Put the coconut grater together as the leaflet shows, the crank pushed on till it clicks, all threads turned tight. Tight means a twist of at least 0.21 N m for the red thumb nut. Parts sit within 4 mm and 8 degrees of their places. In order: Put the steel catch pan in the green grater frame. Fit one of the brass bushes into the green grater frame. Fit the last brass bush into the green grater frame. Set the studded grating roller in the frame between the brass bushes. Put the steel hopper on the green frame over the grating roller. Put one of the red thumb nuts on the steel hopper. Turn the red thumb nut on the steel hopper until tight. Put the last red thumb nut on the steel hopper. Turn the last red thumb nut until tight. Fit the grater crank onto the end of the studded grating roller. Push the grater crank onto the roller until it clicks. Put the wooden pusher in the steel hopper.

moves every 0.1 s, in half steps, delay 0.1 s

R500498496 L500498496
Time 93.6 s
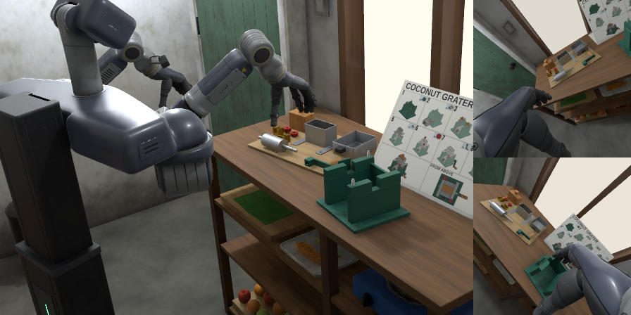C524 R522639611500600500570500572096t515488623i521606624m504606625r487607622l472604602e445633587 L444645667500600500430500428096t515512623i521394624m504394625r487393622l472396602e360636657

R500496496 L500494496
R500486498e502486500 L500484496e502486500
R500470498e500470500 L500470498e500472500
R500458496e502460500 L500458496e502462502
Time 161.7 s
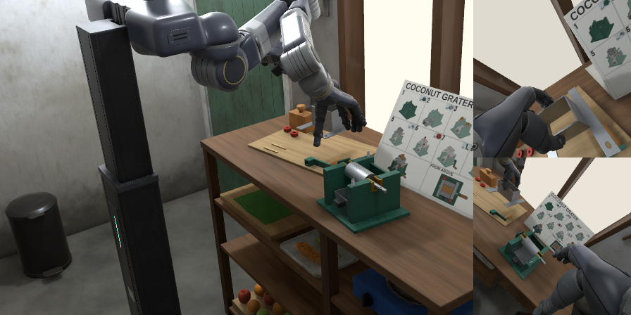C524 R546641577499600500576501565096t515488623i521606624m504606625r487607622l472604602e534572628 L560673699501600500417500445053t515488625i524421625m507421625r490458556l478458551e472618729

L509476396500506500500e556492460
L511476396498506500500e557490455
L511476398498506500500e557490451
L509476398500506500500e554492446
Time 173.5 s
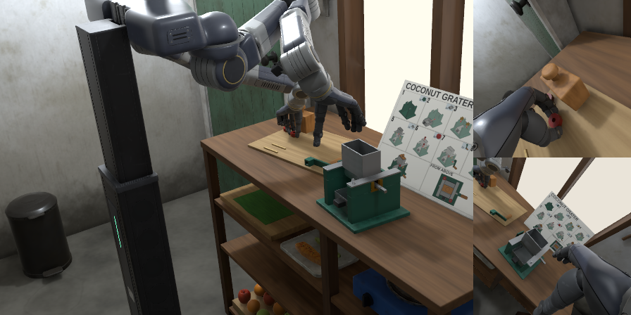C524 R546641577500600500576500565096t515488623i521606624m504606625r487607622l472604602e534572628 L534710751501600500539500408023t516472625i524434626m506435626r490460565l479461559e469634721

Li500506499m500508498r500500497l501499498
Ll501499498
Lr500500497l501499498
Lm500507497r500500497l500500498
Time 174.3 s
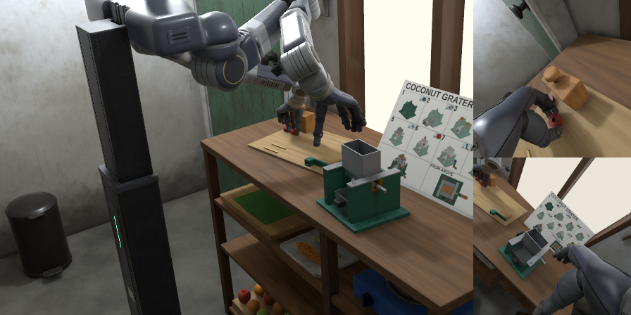C524 R546641577499600500576501565096t515488623i521606624m504606625r487607622l472604602e534572628 L534705751501600500534500406022t516472624i524436625m506436625r490459558l479460553e467632725

L522438431502546502500t500488497r500499499l500499499
L531456414500550500500t500487497i499505498m500508497l500499499
L536470405500550500500t500485496r499499499e510488501
L537474403500550502500i499506498m500509497r499499499e522486496
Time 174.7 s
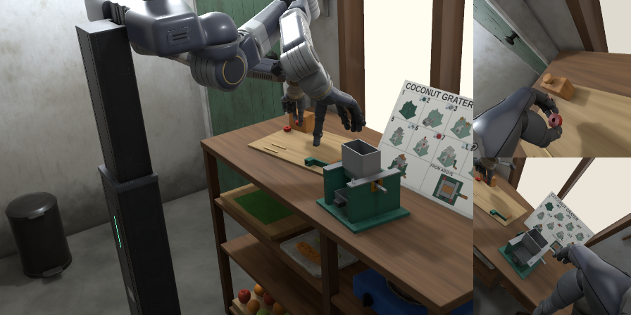C524 R546641577500600500576500565096t515488623i521606624m504606625r487607622l472604602e534572628 L540694735500600501500501400021t515472624i524436625m506436625r490458557l478459551e465629728

L535474401500550502500e525486493
L535472403500550500500r500499499e527486491
L535472403500548500500e529486489
L534474404500548500500e531486487
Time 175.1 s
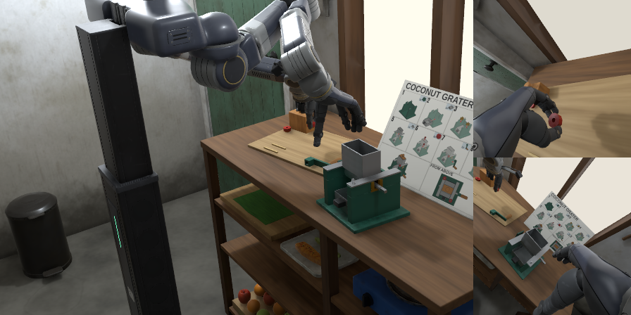C524 R546641577499600500576501565096t515488623i521606624m504606625r487607622l472604602e534572628 L549688713499600502462501408021t515472624i524436625m507436626r490458556l478458551e471626726

L534474404500550500500e532484484
L536472405500550500500e534482482
L536472405500550500500e536482480
L534472404500550500500e536482478
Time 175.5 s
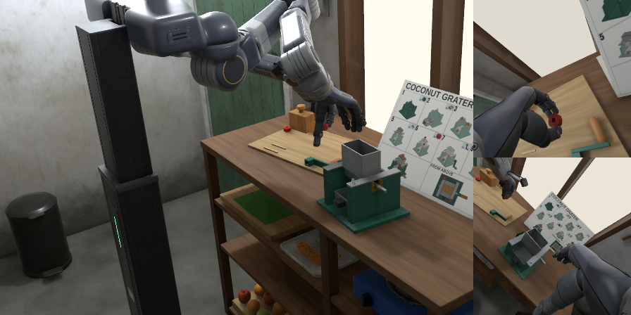C524 R546641577500600500576500565096t515488623i521606624m504606625r487607622l472604602e534572628 L556683695499600502433501426021t515472624i524436625m507436626r490457556l478458551e477623723

L534472404500548498500e536480476
L534472406500548498500e537480472
L534472406500550500500e537480470
L534472406500550500500e536480466
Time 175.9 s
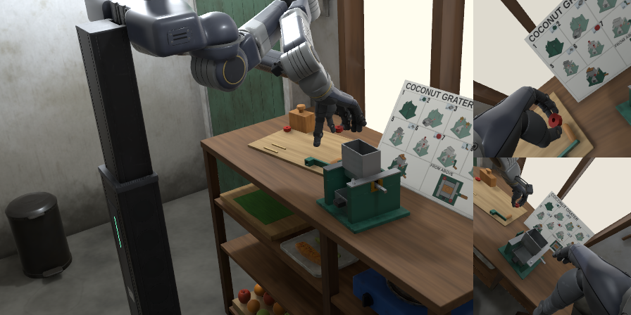C524 R546641577499600500576500565096t515488623i521606624m504606625r487607622l472604602e534572628 L564677673500600503410502456021t515472624i524436625m507436626r490457556l478458551e485618717

L534472406500548498500e536480462
L534474406500548498500e534482460
L534478408500550498500e533484456
L532488408500550498500e531490450
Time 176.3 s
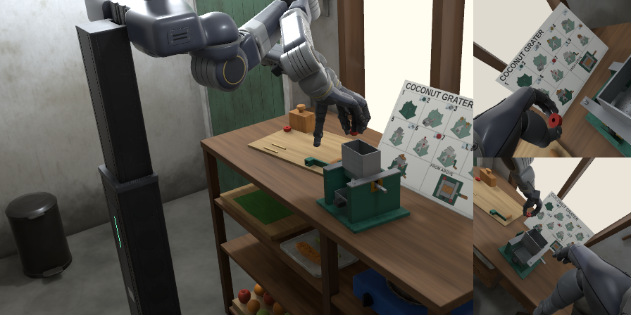C524 R546641577499600500576501565096t515488623i521606624m504606625r487607622l472604602e534572628 L574671649502600503400502498021t515472624i524436625m507436626r490457556l478458551e496613706

L524506429500544498500
L510532465500534498500t502485496i499505499m499510496
L501536492500520498500
L496520502
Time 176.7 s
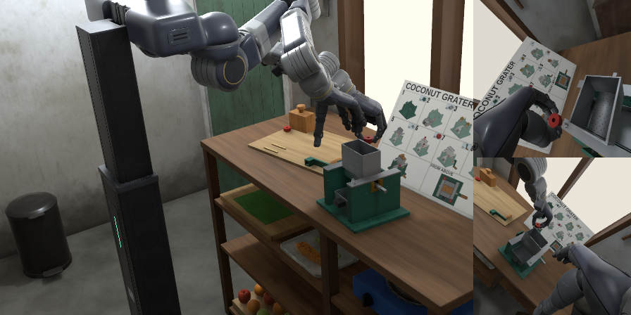C524 R546641577499600500576500565096t515488623i521606624m504606625r487607622l472604602e534572628 L578674636503600503404502527021t516472624i524436625m506437626r490457556l478458551e498615700

L496504504498502500500
hold
hold
hold
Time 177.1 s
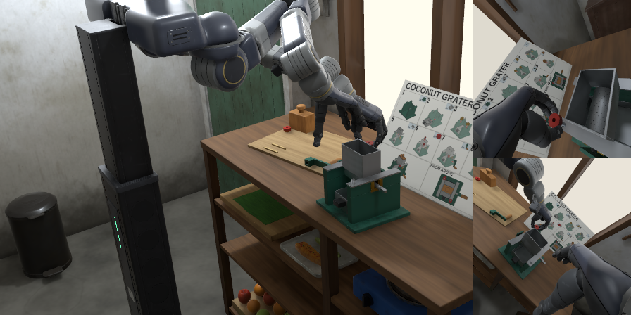C524 R546641577499600500576500565096t515488623i521606624m504606625r487607622l472604602e534572628 L579676637503600502404502530021t516472624i524436625m506437625r490457556l478458551e498615701

hold
hold
L494500503t499485496m500509496
hold
hold
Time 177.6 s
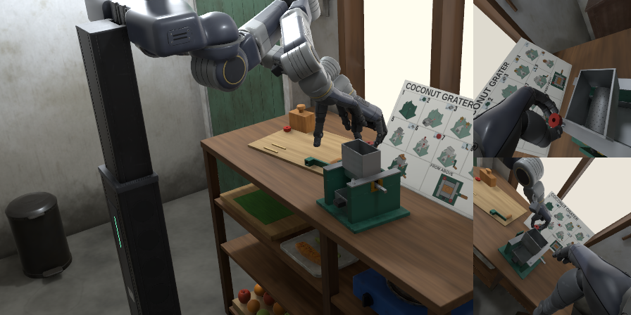C524 R546641577499600500576500565096t515488623i521606624m504606625r487607622l472604602e534572628 L578676637503600502404502529021t516472624i524436625m506437625r490457556l478458551e497615701

hold
L496500498
L496504498
L496510498
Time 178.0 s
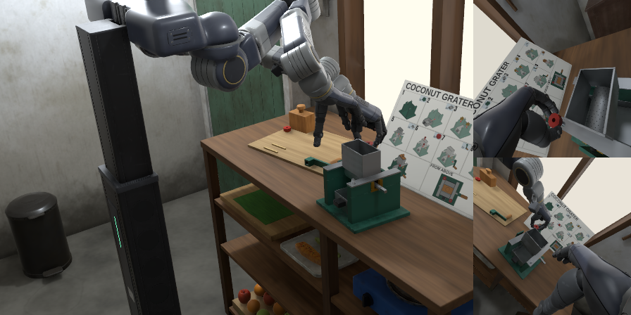C524 R546641577499600500576500565096t515488623i521606624m504606625r487607622l472604602e534572628 L578676637503600502404502529021t515472624i524436625m506437625r490457556l478458551e497616701

L496510500
L496510500
L498510502
L498510500
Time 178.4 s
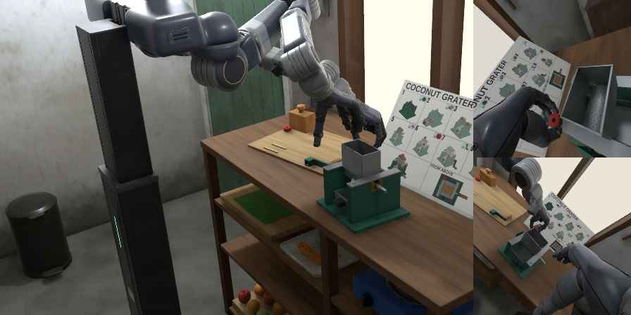C524 R546641577499600500576500565096t515488623i521606624m504606625r487607622l472604602e534572628 L578679637503600502404502529021t515472624i524436625m506437625r490457556l478458551e497617700

L496510500
hold
L496498500
hold
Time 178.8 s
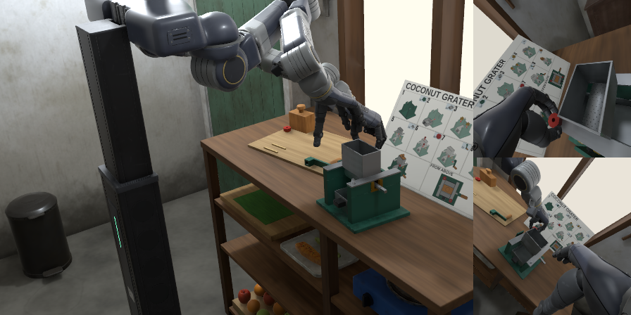C524 R546641577499600500576500565096t515488623i521606624m504606625r487607622l472604602e534572628 L578680637503600502404503529021t515472624i524436625m506437625r490457556l478458551e497618700

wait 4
Lt500488498i499504499m500508497
Lt500495499i500502500m500503499
Lt500501500i500499500m500499500
Lt500502500i500498500m500498500
Lt500503500i500497500m500497500
Lt500504500i500496500m500496500
Li500496500m500494500r500502503l500501503
Lm500496500r500502506
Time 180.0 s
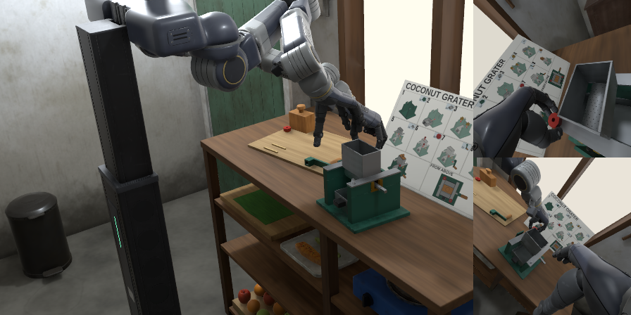C524 R546641577499600500576500565096t515488623i521606624m504606625r487607622l472604602e534572628 L578680637503600502404502529030t515476625i524432626m506432626r490457556l478458551e497618700

Lr500501504l501502506
Lr500499505
Lr500500505l500500503
Ll500500502
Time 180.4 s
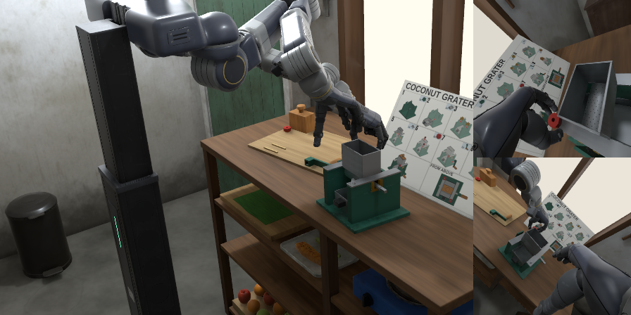C524 R546641577499600500576500565096t515488623i521606624m504606625r487607622l472604602e534572628 L578680637503600502404502529034t515478625i524430626m506429626r490459561l479461557e497618700

Lr500501503l500500502
hold
hold
L493498527498500502500
L486498540497500506500
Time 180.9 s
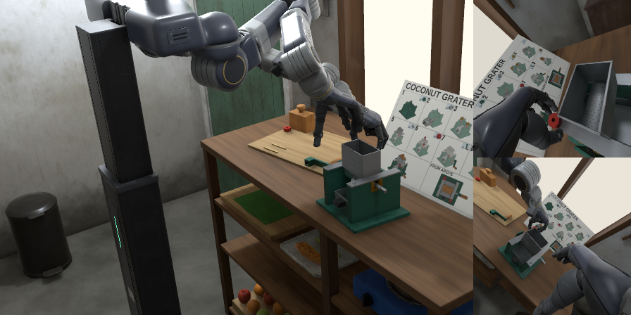C524 R546641577499600500576500565096t515488623i521606624m504606625r487607622l472604602e534572628 L578680637503600502404502530034t515478625i524430626m506429626r490460566l478461559e496618702

L477498494496500504500
L475500442i499504499
L501500437i499507499
L530500464m500504499
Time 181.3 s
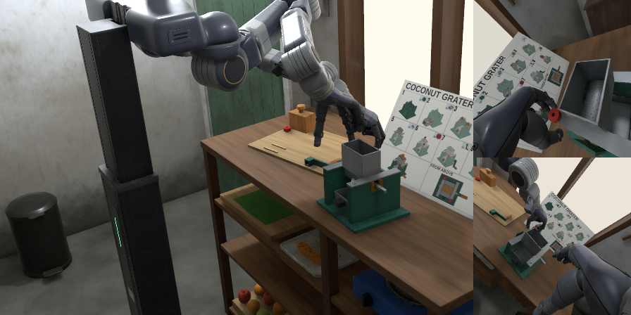C524 R546641577499600500576501565096t515488623i521606624m504606625r487607622l472604602e534572628 L575680634500600500404500529036t515478625i524428625m506426626r490460566l478461559e497619698

L541498524500500500500i500501500e510490485
L528498567i500499500e493492523
L494498571t496497499
L462500540t491492499
